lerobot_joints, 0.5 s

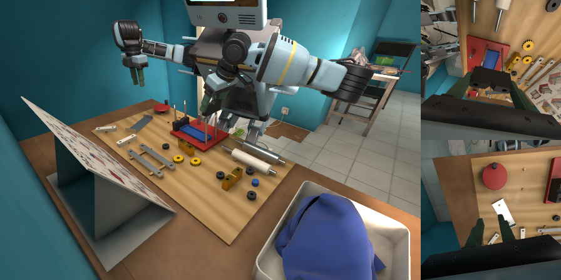R joints 144 71 -84 125 -71 106 -121, 400 -327 181, 0 0 -100, 3 100 0, 32. L joints 137 40 -80 114 -65 80 -24, 441 80 189, -7 -40 -91, 98 -18 0, 79. Torso joints 266. Base. Camera 1002 401 470, -72 -42 -55, -51 86 2
{"right_j1.pos": 144.1, "right_j2.pos": 71.1, "right_j3.pos": -83.6, "right_j4.pos": 124.8, "right_j5.pos": -70.8, "right_j6.pos": 105.7, "right_j7.pos": -121.3, "right_grip.pos": 29, "left_j1.pos": 136.7, "left_j2.pos": 40.4, "left_j3.pos": -80.0, "left_j4.pos": 113.7, "left_j5.pos": -65.2, "left_j6.pos": 80.2, "left_j7.pos": -24.4, "left_grip.pos": 72, "t1.pos": 265.6, "forward.pos": 0.0, "left.pos": 0.0, "turn_left.pos": 0.0}

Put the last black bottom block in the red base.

{"right_j1.pos": 144.1, "right_j2.pos": 71.1, "right_j3.pos": -83.6, "right_j4.pos": 124.8, "right_j5.pos": -70.8, "right_j6.pos": 105.7, "right_j7.pos": -121.3, "right_grip.pos": 29, "left_j1.pos": 135.6, "left_j2.pos": 40.4, "left_j3.pos": -80.6, "left_j4.pos": 114.3, "left_j5.pos": -66.6, "left_j6.pos": 79.5, "left_j7.pos": -24.2, "left_grip.pos": 67, "t1.pos": 265.7, "forward.pos": -0.2, "left.pos": 0.0, "turn_left.pos": 0.0}
